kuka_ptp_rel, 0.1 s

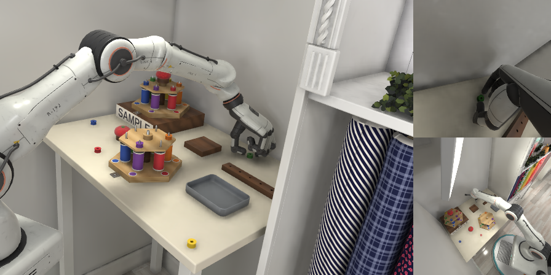R joints 21 51 58 -55 63 56, 772 -371 4, 0 0 -100, 26 -97 0, 13, tips 24 41 155, 25 90 156, 9 62 105, -14 57 94, -31 55 85. Torso joints 422. Camera -412 -619 587, 86 30 -41, 37 -92 12

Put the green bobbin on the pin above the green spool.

PTP_REL {A1 -0.03, A2 0.11, A3 -0.09, A4 -0.02, A5 -0.01, A6 0.05}
GRIP(9.2)
SET_thumb({thumb_x 0.0, thumb_y 1.4, thumb_z 0.0})
SET_index({index_x 0.5, index_y -1.6, index_z 0.1})
